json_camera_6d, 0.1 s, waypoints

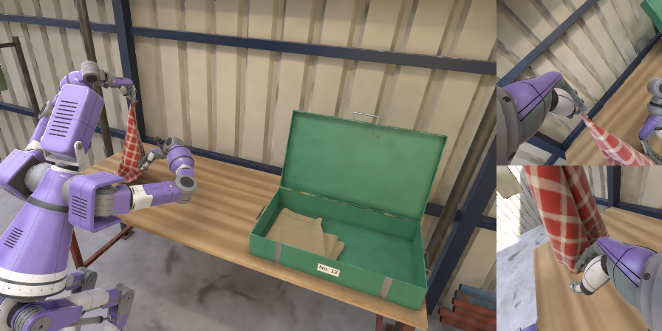R -529 7 1554, -64 76 -5, -44 -31 85, 31, tips 15 24 124, 21 70 125, 4 70 125, -12 71 122. L -544 -307 1469, 13 68 72, -68 59 -43, 0, tips 14 -57 119, 22 -47 124, 4 -49 125, -13 -47 122. Base. Camera 947, 4 -87 -48
{"right": {"position": [-0.529, 0.007, 1.554], "rotation": [-0.630, -0.567, -0.531, -0.436, -0.308, 0.846], "gripper": 0.031, "thumb": [0.015, 0.024, 0.124], "index": [0.021, 0.070, 0.125], "middle": [0.004, 0.070, 0.125], "ring": [-0.012, 0.071, 0.122]}, "left": {"position": [-0.544, -0.307, 1.469], "rotation": [0.720, 0.435, -0.541, -0.682, 0.588, -0.434], "gripper": 0.000, "thumb": [0.014, -0.057, 0.119], "index": [0.022, -0.047, 0.124], "middle": [0.004, -0.049, 0.125], "ring": [-0.013, -0.047, 0.122]}, "base": [0.000, 0.000, 0.000]}

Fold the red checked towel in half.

{"right": {"position": [-0.529, 0.007, 1.555], "rotation": [-0.636, -0.567, -0.524, -0.426, -0.308, 0.851], "gripper": 0.031, "thumb": [0.015, 0.024, 0.125], "index": [0.021, 0.070, 0.125], "middle": [0.004, 0.070, 0.126], "ring": [-0.012, 0.070, 0.122]}, "left": {"position": [-0.544, -0.308, 1.469], "rotation": [0.717, 0.437, -0.543, -0.685, 0.585, -0.433], "gripper": 0.000, "thumb": [0.021, -0.084, 0.100], "index": [0.018, -0.026, 0.113], "middle": [0.005, -0.037, 0.118], "ring": [-0.013, -0.047, 0.122]}, "base": [-0.002, -0.020, 0.000]}
